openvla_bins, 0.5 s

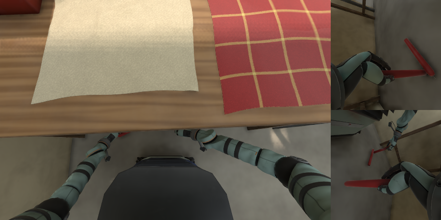R 83 108 771, -13 -19 97, -99 -4 -14, 17, tips 12 25 105, 18 54 105, 4 55 105. L -321 136 836, -34 -16 93, -73 66 -16, 16, tips 13 -24 104, 18 -51 105, 3 -53 105. Base. Head 0 46. Camera 1014, 0 -23 -97

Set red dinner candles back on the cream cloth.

128 128 128 128 128 128 6 129 128 128 128 128 128 128 128 128 156 102 134 128 129 133 3 128 128 128 128 128 128 128 128 128 106 148 133 128 128
